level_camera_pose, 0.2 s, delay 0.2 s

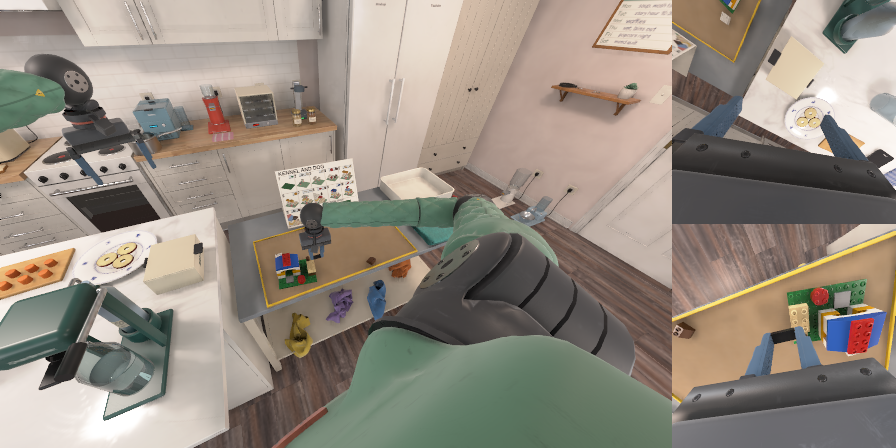R -74 707 565, 0 100 0, -95 0 -30, 31. L -562 313 534, 0 100 0, -71 0 -70, 110. Camera 846, 0 69 73, 100 0 0
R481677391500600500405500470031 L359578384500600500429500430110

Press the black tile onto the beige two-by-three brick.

R476681386500600500403500477000
